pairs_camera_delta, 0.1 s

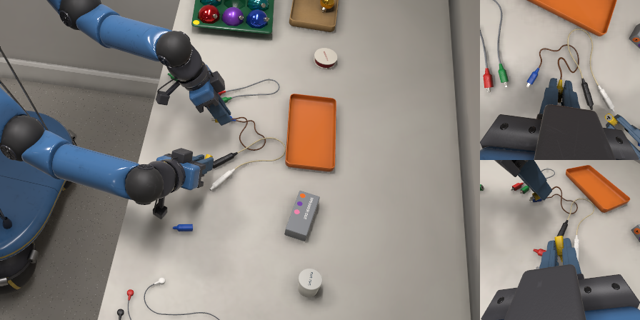R -80 7 1677, 48 -18 86, 86 26 -43, 13. L -38 -102 1750, 46 60 66, 9 71 -70, 12. Camera 1398, 7 -61 -79

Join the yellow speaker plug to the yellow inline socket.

R: position x=+0 y=-11 z=+6 rotation rx=+9.9 ry=-3.8 rz=+10.7 grip=-13 | L: position x=+5 y=-1 z=-1 rotation rx=-9.3 ry=-1.1 rz=-3.1 grip=-12
